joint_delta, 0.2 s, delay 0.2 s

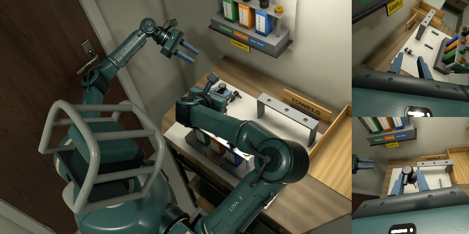R joints 132 17 -105 118 -112 72 100, 465 16 362, 81 14 -57, 16 -99 0, 31. L joints 77 48 -65 52 -54 78 -73, 621 302 231, 27 -78 -57, -94 -33 0, 38. Torso joints 406. Base. Camera -20 -464 1203, 32 51 -80, 66 -72 -20

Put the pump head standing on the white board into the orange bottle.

R488521512604448470528490 L499500500501500499500500 B500500500
